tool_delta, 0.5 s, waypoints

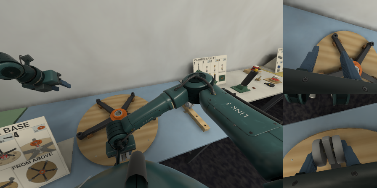R -83 502 160, -1 100 1, -96 0 -29, 47. L -396 275 384, -2 79 61, 96 -15 22, 48. Base. Camera 582, 0 64 77, 100 0 0

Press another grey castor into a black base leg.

R499499497500499500490 L501500501500500500500 B500500500
